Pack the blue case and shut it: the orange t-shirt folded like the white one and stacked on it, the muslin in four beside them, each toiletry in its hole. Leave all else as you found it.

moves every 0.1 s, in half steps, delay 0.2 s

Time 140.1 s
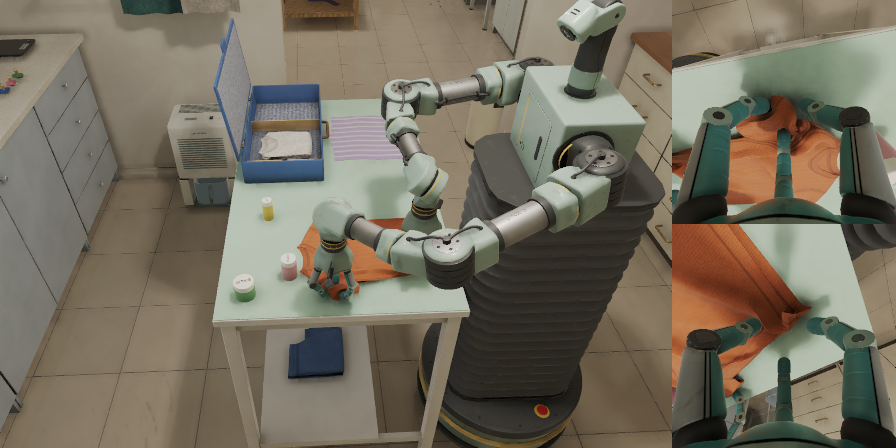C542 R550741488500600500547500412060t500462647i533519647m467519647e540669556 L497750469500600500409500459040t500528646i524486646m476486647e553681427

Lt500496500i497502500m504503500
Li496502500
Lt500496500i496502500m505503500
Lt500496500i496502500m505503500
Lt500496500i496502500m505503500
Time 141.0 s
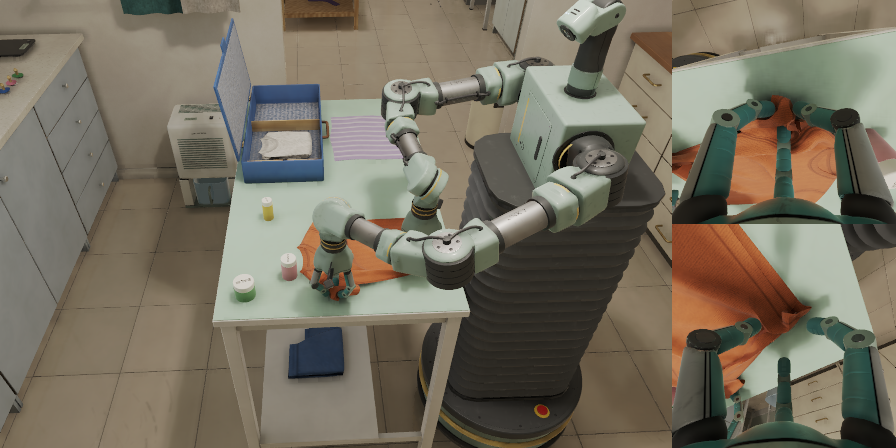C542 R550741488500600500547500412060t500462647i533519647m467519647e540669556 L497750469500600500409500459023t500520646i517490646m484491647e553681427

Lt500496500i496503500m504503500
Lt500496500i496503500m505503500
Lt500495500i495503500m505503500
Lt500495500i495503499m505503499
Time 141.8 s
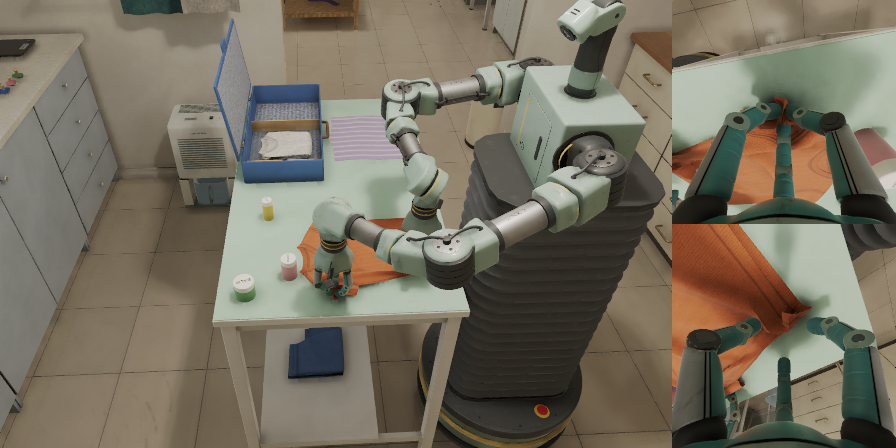C542 R550741488500600500547500412060t500462647i533519647m467519647e540669556 L497750469500600500409500459006t500511647i510495648m491494649e553681427

Lt500496498i496502498m506504497
Lt500493496i491505495m511507494
Lt500489494i487508492m516510491
Li486508492m517510491
hold
Lm516510491
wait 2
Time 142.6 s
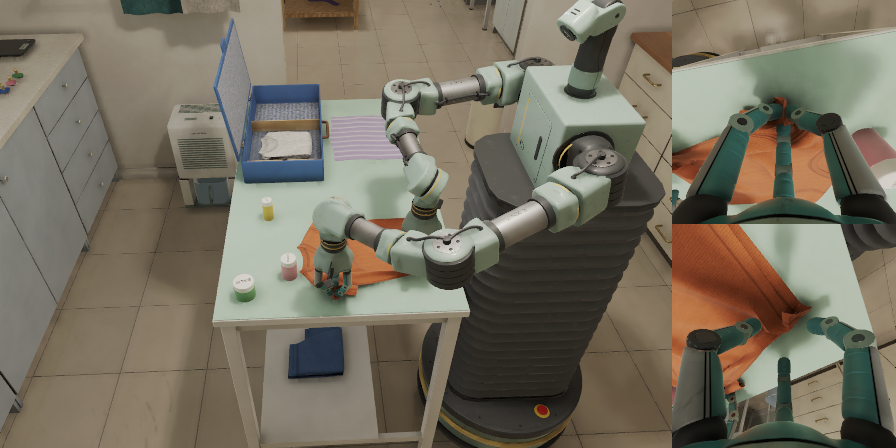C542 R550741488500600500547500412060t500462647i533519647m467519647e540669556 L497750469500600500409500459004t500509648i509496648m491494649e553681427

L503498499
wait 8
L503498499
hold
hold
hold
L503496499
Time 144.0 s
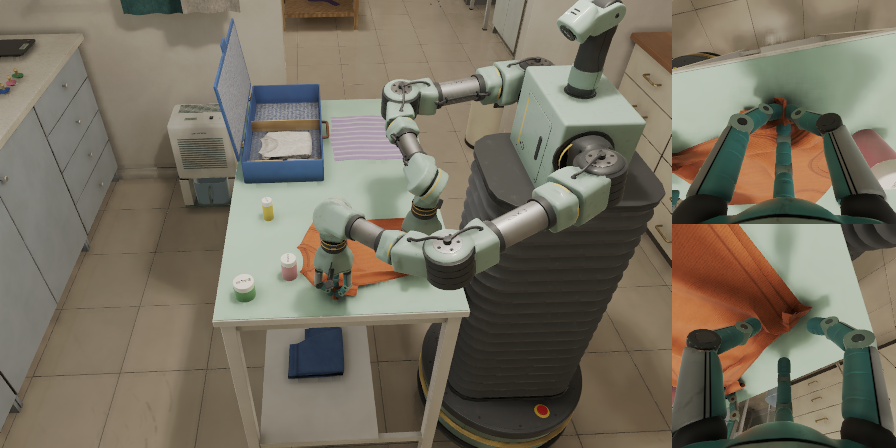C542 R550741488500600500547500412060t500462647i533519647m467519647e540669556 L497750469500600500409500459004t500509648i509496648m491494649e553681427

L503494499
L502490497
L502490497
hold
hold
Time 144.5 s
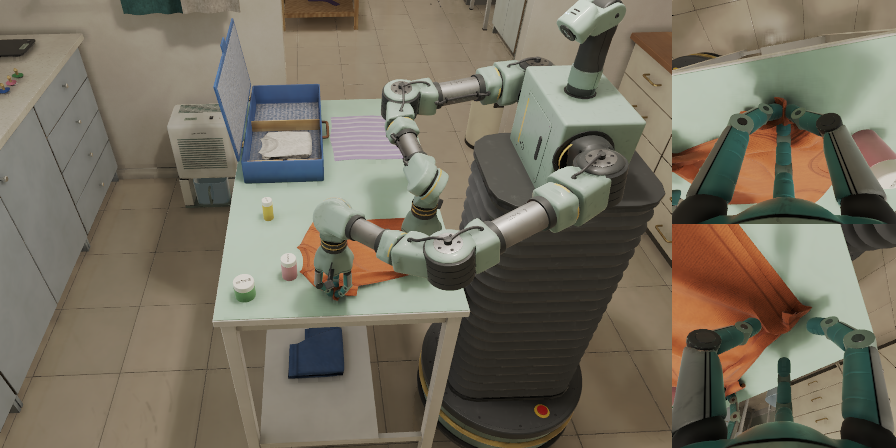C542 R550741488500600500547500412060t500462647i533519647m467519647e540669556 L497749468500600500409500459004t500509648i509496648m491494649e554680427

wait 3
L502494501t500481489i478513484m525515482
L502492501t500472481i467519471m536521468
L503490499t500467476i462522462m541524459
L503490499
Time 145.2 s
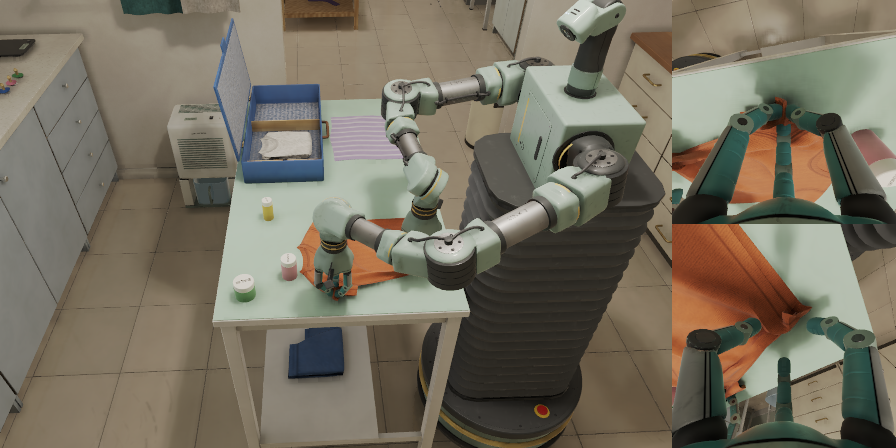C542 R550741488500600500547500412060t500462647i533519647m467519647e540669556 L497749468500600500409500459003t500509648i508496648m492495649e554680426

L503490499t500467476
L503490499
L503490499
L503490499
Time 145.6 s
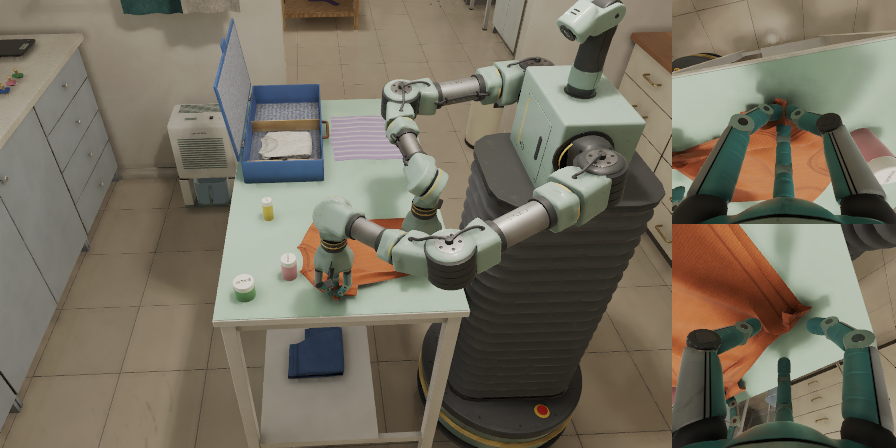C542 R550741488500600500547500412060t500462647i533519647m467519647e540669556 L497748467500600500409500459002t500509648i508496648m492495649e554679426

hold
hold
hold
hold
hold
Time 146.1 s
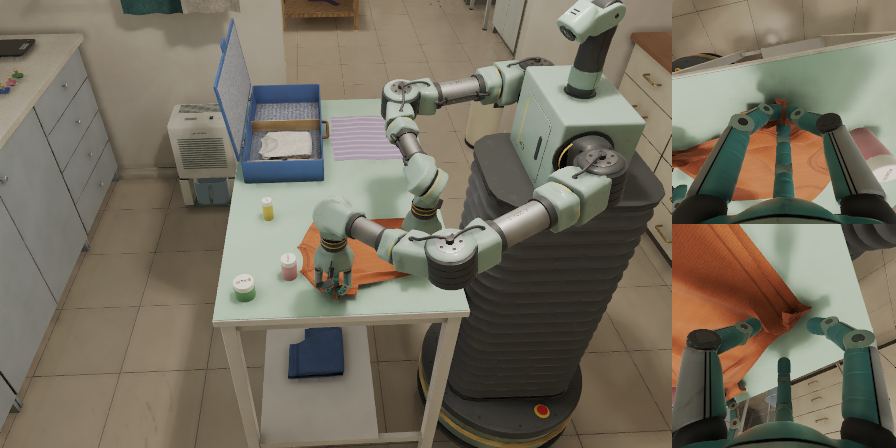C542 R550741488500600500547500412060t500462647i533519647m467519647e540669556 L497747467500600500409500459002t500509648i508496648m492495649e554679426

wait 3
L502492504
L502490504
L502488504
L502486501
L502486501
L502486501
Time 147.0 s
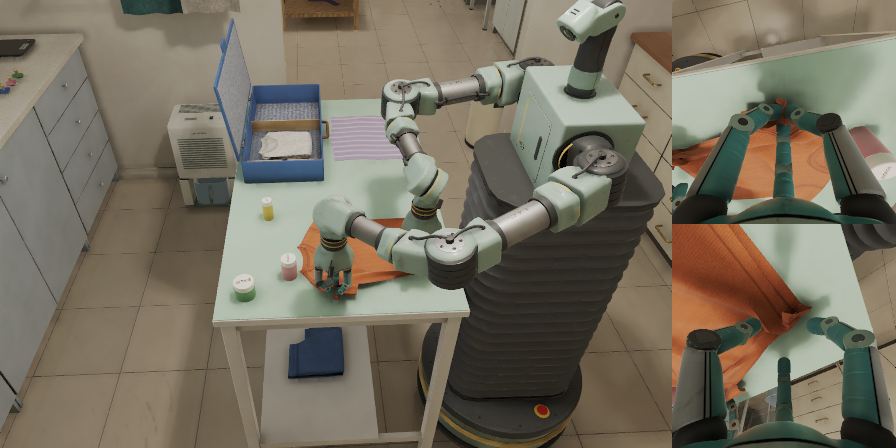C542 R549741488500600500547500412060t500462647i533519647m467519647e540669556 L497746467500600500409500459002t500509648i508496648m492495649e554678426

hold
L503488502
hold
hold
hold
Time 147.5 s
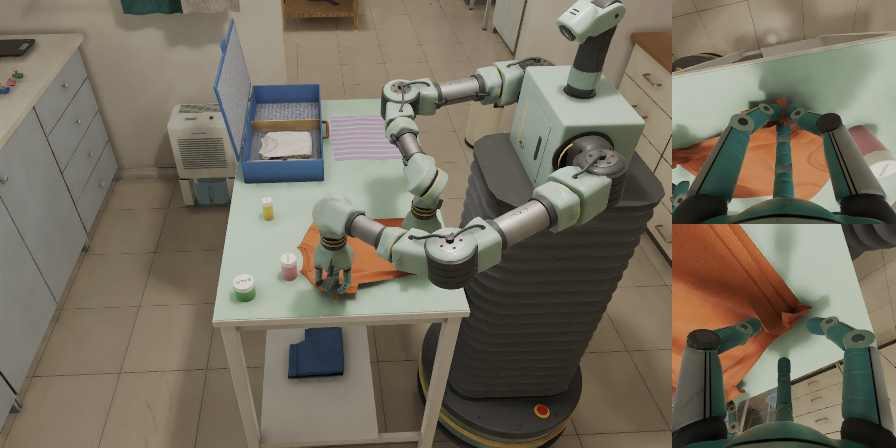C542 R549741488500600500547500412060t500462647i533519647m467519647e540669556 L497746467500600500409500459002t500509648i508496648m492495649e554678425

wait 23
L502486501
L502482501
L502480501
L503478502
hold
